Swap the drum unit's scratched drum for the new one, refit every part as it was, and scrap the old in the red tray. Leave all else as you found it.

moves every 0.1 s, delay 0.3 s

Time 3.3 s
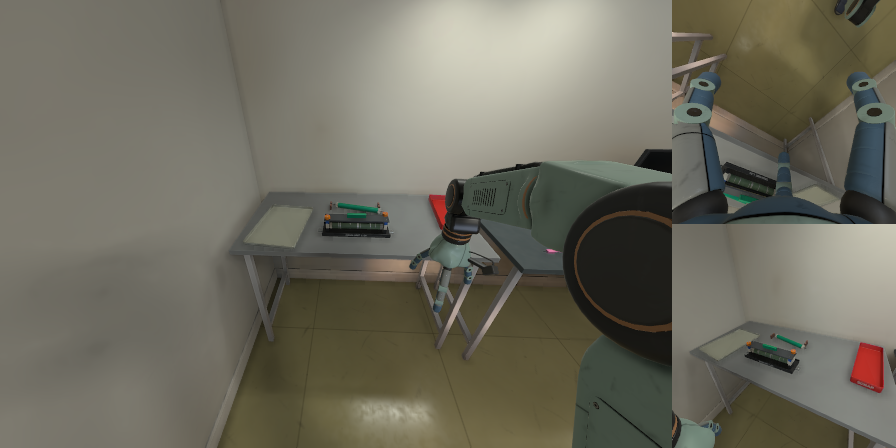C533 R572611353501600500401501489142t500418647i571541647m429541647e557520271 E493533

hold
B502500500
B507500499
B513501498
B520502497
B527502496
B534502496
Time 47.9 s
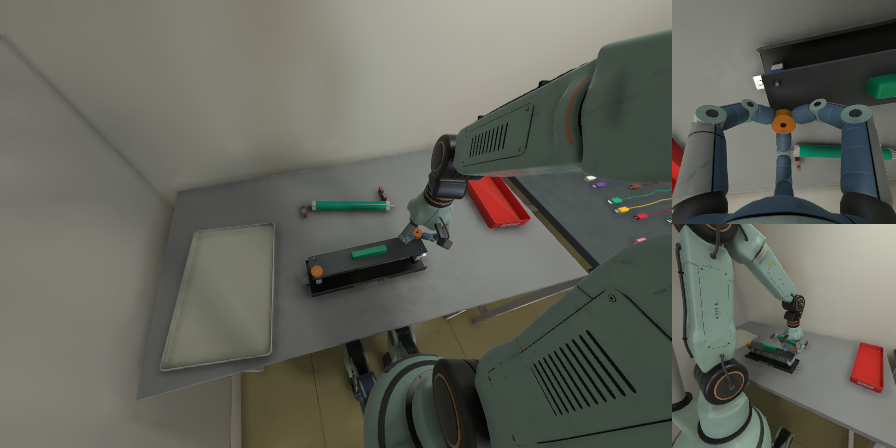C556 R555623326500600500411500545021t500481632i516509632m484509632e550503260 E486556

R500486500
R500490500
hold
hold
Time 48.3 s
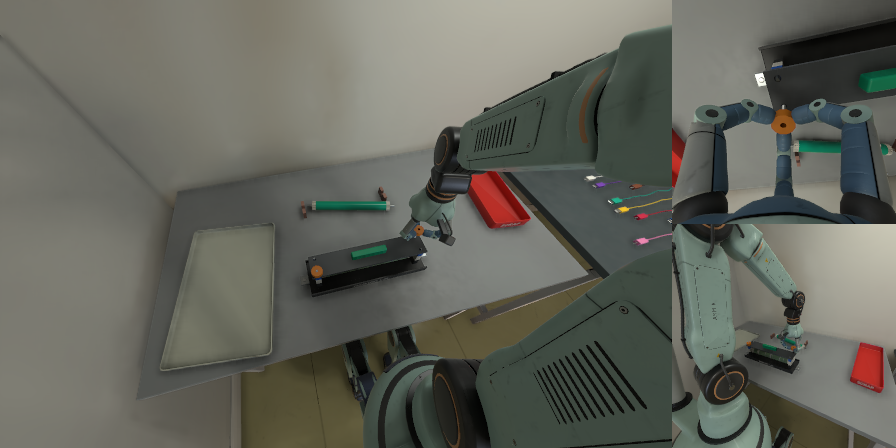C556 R555619326500600500411500545021t500481632i516509632m484509632e549503258 E486556

hold
R503501507500507500500
R507502516500515500500
R512509526500525500500
R515517533500533500500
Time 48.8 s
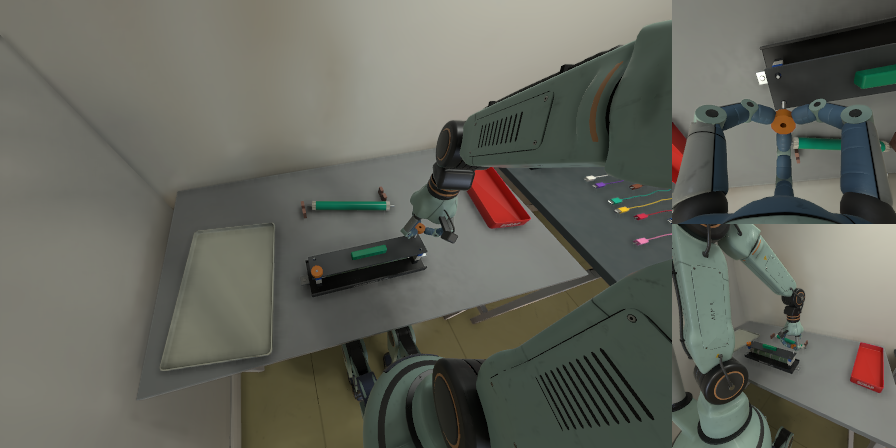C556 R555617326500600500411500545021t500481632i516509632m484509632e549502256 E486556

R516524537500538500500t500508495i489493492m510493492
R515527536500539500500t500509494i488492491m512492491
R514532533501540500500t500511493i486491489m514491489
R512535528501539500500t500512493i485490489m515490488
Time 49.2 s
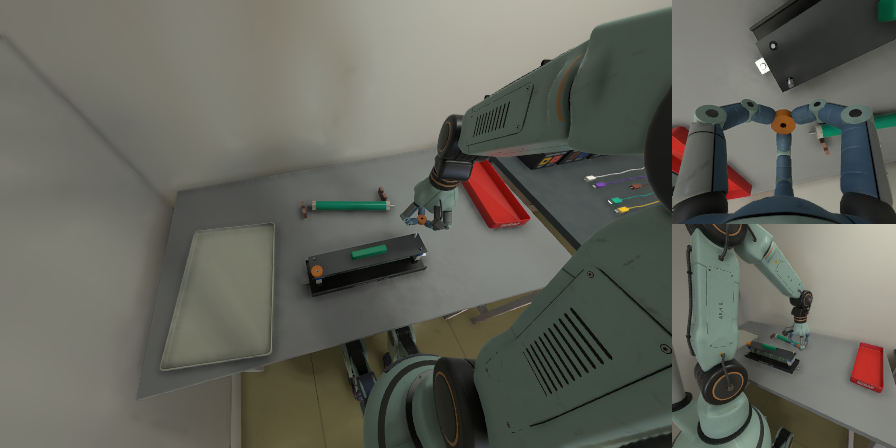C556 R560621337500600500432500574021t500481632i516509632m484509632e550505268 E486556

R508533519501533500500t500512492
R504527510501525500500
R502519503500514500500
R501512500500505500500t500511493i487492491m513490489
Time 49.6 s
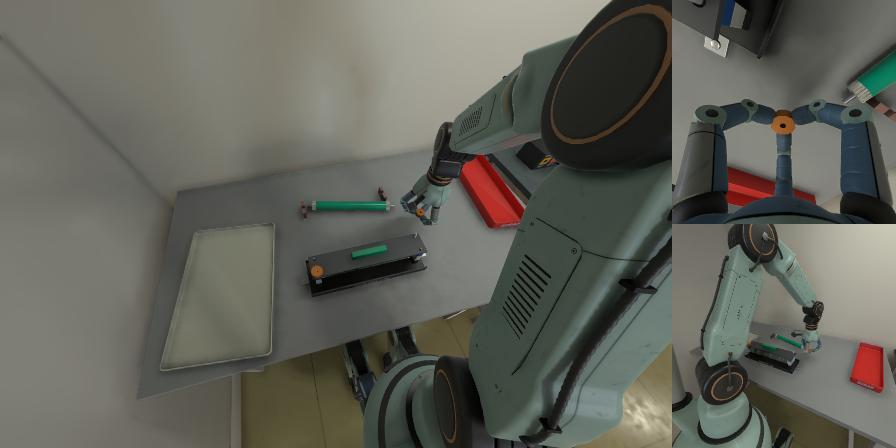C556 R566635351500600499485501599020t500481632i516509631m485509631e554514287 E486556

R500506500t500508495i491494494m509492492
R499502500
hold
Ri491493494m510493492
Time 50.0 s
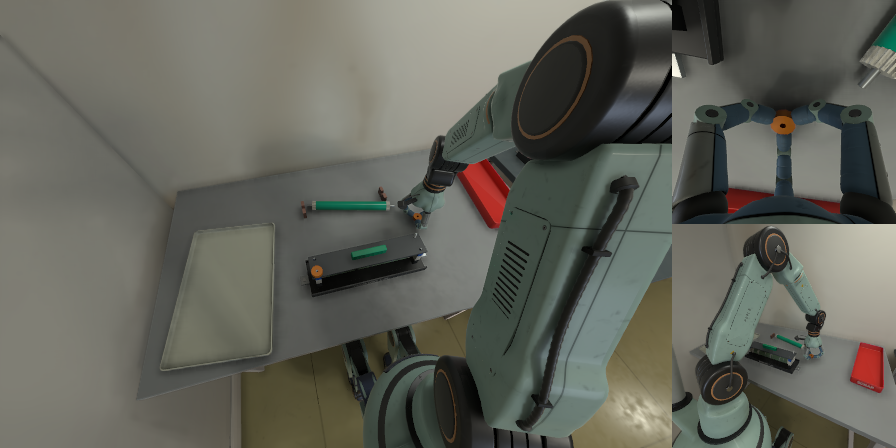C556 R568644353500600499510501600020t500481632i515508631m485509631e555518294 E486556

Rt500507496i493495496m508495494
Rt500502499i497498499m503498499
R500499500t500499500i501501500m499500500
Rt500497500i502501500m497502500
